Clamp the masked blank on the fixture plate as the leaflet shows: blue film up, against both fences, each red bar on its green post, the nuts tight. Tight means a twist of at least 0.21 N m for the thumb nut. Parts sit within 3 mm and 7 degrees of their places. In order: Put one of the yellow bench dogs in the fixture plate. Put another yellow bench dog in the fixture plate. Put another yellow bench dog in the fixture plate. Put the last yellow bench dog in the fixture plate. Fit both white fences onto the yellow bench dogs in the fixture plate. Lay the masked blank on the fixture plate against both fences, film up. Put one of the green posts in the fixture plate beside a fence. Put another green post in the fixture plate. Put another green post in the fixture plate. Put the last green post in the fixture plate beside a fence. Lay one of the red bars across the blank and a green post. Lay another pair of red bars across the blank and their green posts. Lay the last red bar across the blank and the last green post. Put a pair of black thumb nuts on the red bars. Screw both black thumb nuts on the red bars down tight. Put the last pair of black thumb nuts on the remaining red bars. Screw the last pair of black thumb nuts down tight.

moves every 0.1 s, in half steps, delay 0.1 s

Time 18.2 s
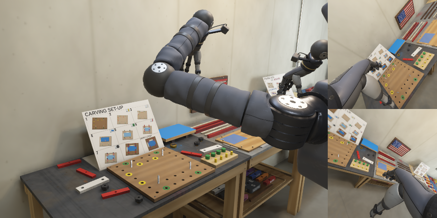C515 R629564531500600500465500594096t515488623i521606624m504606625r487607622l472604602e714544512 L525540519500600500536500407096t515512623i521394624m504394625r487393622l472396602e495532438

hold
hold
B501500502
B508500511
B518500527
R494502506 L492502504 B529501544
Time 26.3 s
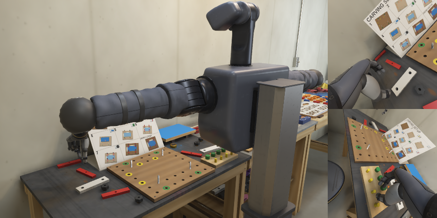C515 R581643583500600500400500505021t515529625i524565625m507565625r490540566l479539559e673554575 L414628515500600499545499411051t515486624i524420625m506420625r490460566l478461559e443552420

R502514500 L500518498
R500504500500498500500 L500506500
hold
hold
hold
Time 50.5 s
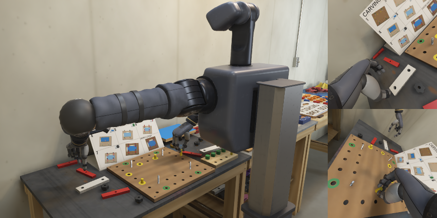C515 R517641570501600499404500470004t515537624i523557626m506553625r490542558l479541553e615583601 L414633515500600500544500410051t515486624i524420625m506420625r490460566l478461559e443554421

R393500487500506502500
R393500487500506500500
R393502487500506500500
R395506489500506502500e404500471
R407514491502506502500
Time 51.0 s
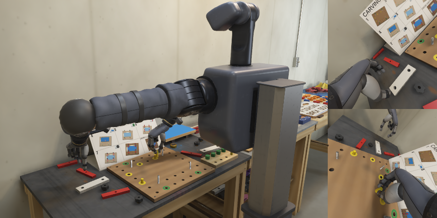C515 R487641566501600499403501476004t515537624i523557626m506553625r490542557l478541552e586588596 L414633515500600500544500410051t515486624i524420625m506420625r490460566l478461559e443554421

R423520492502506502500
R452528494
R478530499500502502500
R494522500
hold
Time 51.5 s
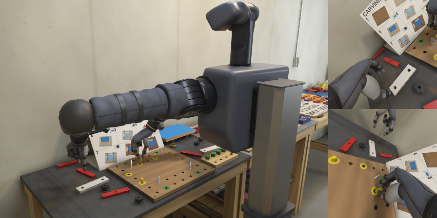C515 R470646564501600500402501480004t515537624i523557626m506553625r490542557l478541552e570589588 L414633515500600500544500410051t515486624i524420625m506420625r490460566l478461559e443553421

R500502500
R500502500
hold
hold
R502506502498502502500
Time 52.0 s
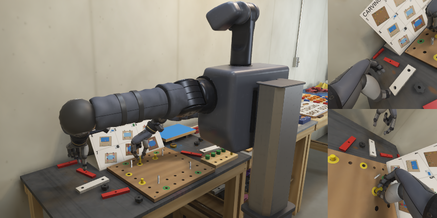C515 R469648564500600500402500480004t515537624i523557626m506553625r490542557l478541552e570590587 L414633515500600500544500410051t515486624i524420625m506420625r490460566l478461559e443553421

R500512504496502502500
R500514502496500500500
R500514500
R500518500
R500516500
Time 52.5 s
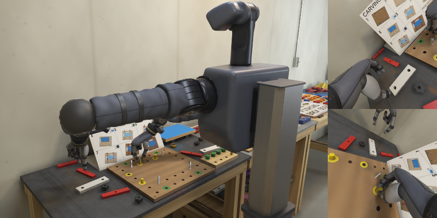C515 R469651564499600497402499480004t515537624i523557626m506553625r490542557l478541552e570592587 L414633515500600500544500410051t515486624i524420625m506420625r490460566l478461559e443553421

R502510500
hold
hold
hold
R500500500t501503499i500497499m500499499
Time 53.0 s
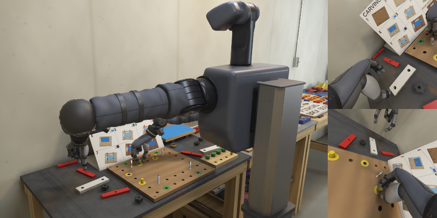C515 R469653564499600497402499480004t515537624i523557626m506553625r490542557l478541552e570592586 L414633515500600500544500410051t515486624i524420625m506420625r490460566l478461559e443553421

Rt500499500i500500501m500499500
Rt500498500i500502500m500502500
Rt500497500i499503500m500503500
Rt500497500i500505500m500505500
Rt500495500i500506499m500509500r500500502l500500502
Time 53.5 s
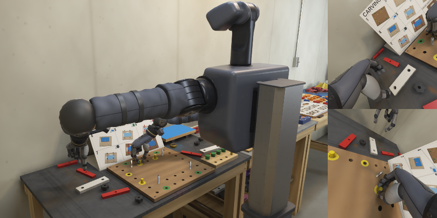C515 R469653564500600497402499480009t515534624i523559626m506556625r490542557l478541552e570592586 L414633515500600500544500410051t515486624i524420625m506420625r490460566l478461559e443553421

Rr500500503l500500503
Rr500499504l500499503
Ri500501500r500500504l500500503
Rr500500502
Rr500500502l500500502
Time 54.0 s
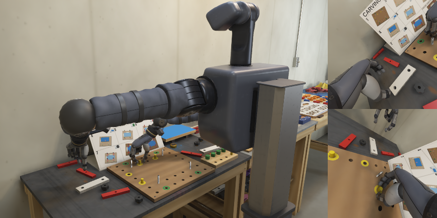C515 R469653564499600497402499480020t515530624i524564625m506564625r490542562l478540556e570592586 L414633515500600500544500410051t515486624i524420625m506420625r490460566l478461559e443553421

R500498500r500500502
R500488500
R500470500r500499501l501500501
R514460503500502500500r500499501
R536460508500504500500
R563470515500506500500m501501500r500499501l500499501
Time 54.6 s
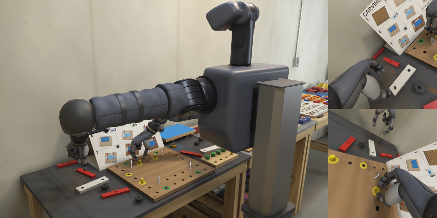C515 R470648564499600498402499481020t515529624i524564625m506564625r490541565l478540558e572591588 L414633515500600500544500410051t515486624i524420625m506420625r490460566l478461559e443553421

R589484519500508500500e584494538
R603496523500510500500m500501500e598496535
R605500523500510500500
R605502521500510498500
R605502521500510498500
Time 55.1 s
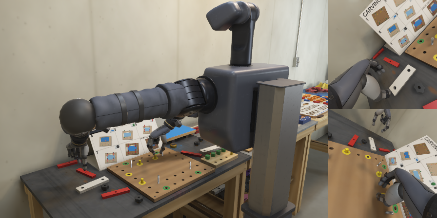C515 R493644570498600498401498489021t515529624i524564625m506565625r490540566l478539559e595590597 L414633515500600500544500410051t515486624i524420625m506420625r490460566l478461559e442553421

R603502523500510498500
R603502523500510498500
R605500523500510498500
R605500523500510498500
R603502523500510498500e603462485
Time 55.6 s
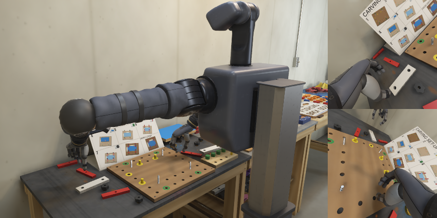C515 R522644576499600499400499499021t515529624i524564625m506565625r490540566l478539559e624587597 L414633515500600500544500410051t515486624i524420625m506420625r490460566l478461559e443553421

R603502521500510500500e601454479
R603500521500510500500
R605500523500510498500
R605502523500510498500
R603502523500510498500
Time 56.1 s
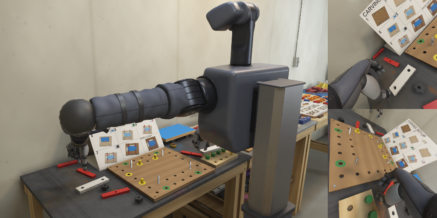C515 R551644582499600499400499509021t515529624i524564625m506565625r490540566l478539559e652575590 L414633515500600500544500410051t515486624i524420625m506420625r490460566l478461559e443553421

R603502521500510498500
R603500523500510500500
R597502521500508500500
R587504520500508498500
R567510515500508498500
